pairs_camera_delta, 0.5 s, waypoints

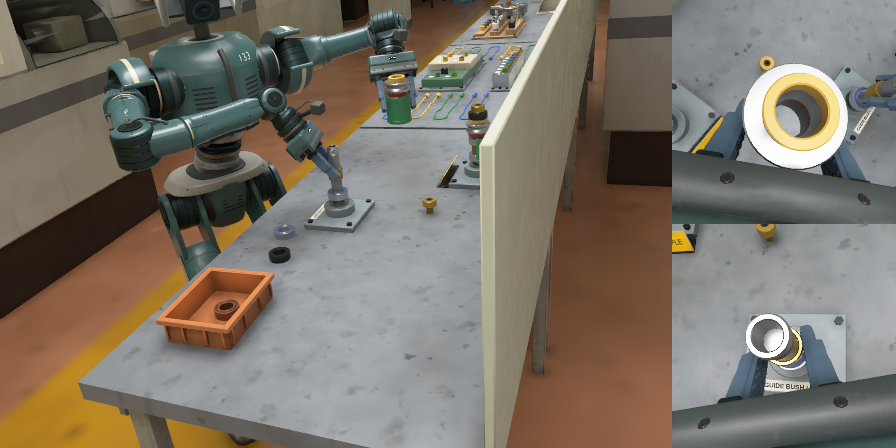R -2 -120 1409, 69 69 23, -15 45 -88, 31. L 146 -278 1452, 13 97 -21, -99 13 -1, 57. Base. Camera 617, -11 -89 -43

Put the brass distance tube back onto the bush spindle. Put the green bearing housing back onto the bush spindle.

R: position x=+3 y=+29 z=+14 rotation rx=-0.1 ry=+0.0 rz=+0.1 grip=-31 | L: position x=-1 y=-2 z=-1 rotation rx=-0.1 ry=+0.0 rz=+0.0 grip=-10 | base forward=+0 left=+0 turn_left=+0.0
